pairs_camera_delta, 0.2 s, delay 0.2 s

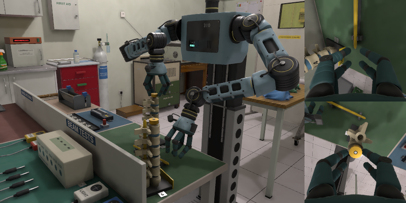R 19 -41 1084, 0 97 26, -89 -12 44, 30, tips 18 -24 131, 19 23 133, -19 29 131, -19 -29 131. L 84 187 912, -37 92 -9, 65 32 69, 19, tips 19 18 131, 19 -17 131, -19 -17 131, -19 17 131. Base. Camera 484, 0 -96 -26

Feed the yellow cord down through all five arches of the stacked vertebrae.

R: position x=-20 y=+1 z=-1 rotation rx=-0.2 ry=-59.4 rz=-16.3 grip=+9 thumb thumb_x=+0 thumb_y=-1 thumb_z=+0 index index_x=+0 index_y=+7 index_z=-2 middle middle_x=+0 middle_y=-3 middle_z=+0 ring ring_x=+0 ring_y=+1 ring_z=+0 | L: position x=+0 y=+0 z=+0 grip=+1 index index_x=+0 index_y=+0 index_z=+0 middle middle_x=+0 middle_y=+0 middle_z=+0 ring ring_x=+0 ring_y=+0 ring_z=+0 | base forward=+0 left=+0 turn_left=+0.0
